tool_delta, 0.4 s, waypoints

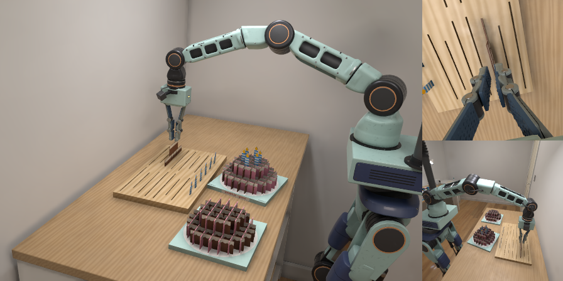R -99 556 1409, 0 100 1, -95 0 31, 10. Base. Camera 669, 2 37 93, 100 -6 0

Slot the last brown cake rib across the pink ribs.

R502499522500500500500 B500500500
